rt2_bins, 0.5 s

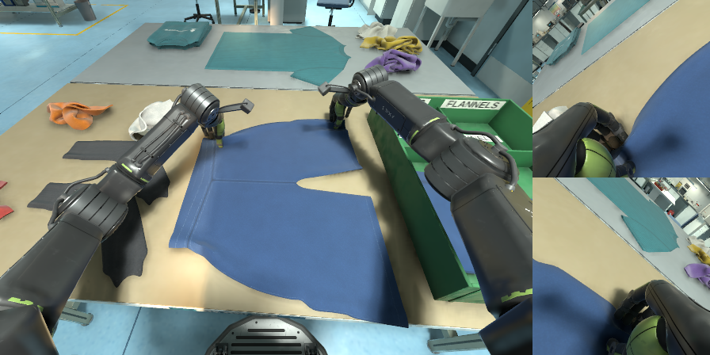R 728 -231 816, 2 0 -100, 100 1 2, 26, tips 15 27 124, 21 68 125, 4 68 125, -12 66 122, -28 68 110. L 636 143 815, 2 1 -100, -99 -14 -2, 25, tips 15 -28 124, 21 -69 125, 4 -68 125, -13 -67 122, -28 -68 110. Base. Head 0 50. Camera 99 0 1274, 64 0 -77, 0 -100 0

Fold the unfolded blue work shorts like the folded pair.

0 128 128 128 128 128 128 255 129 141 124 128 121 126 128 122 127 128 126 128 129 127 128 128 128 128 128 128 128 255 129 119 125 128 135 127 129 133 127 128 131 128 128 130 128 128 128 128 128 128
